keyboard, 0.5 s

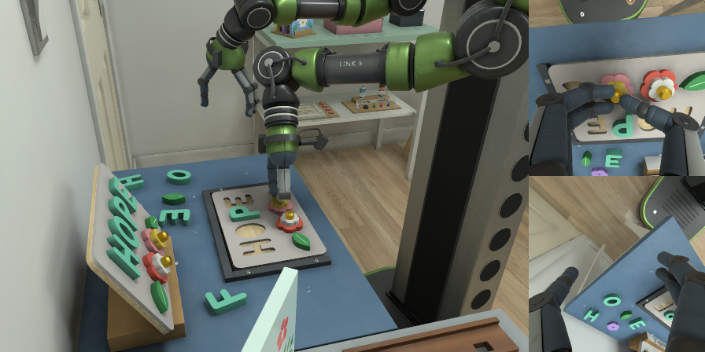R -85 388 1009, 0 100 0, 91 0 -41, 104, tips 0 -61 146, 12 60 147, -12 60 147. L 31 473 739, 0 100 0, 9 0 -100, 5, tips 0 12 129, 12 -11 131, -12 -11 131. Base. Camera 1268, 0 50 87, 100 0 0

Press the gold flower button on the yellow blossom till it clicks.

R> z6 thumb 0 7 -1 index 0 -6 -1 middle 0 -6 -1 L> x1 index 0 -1 0
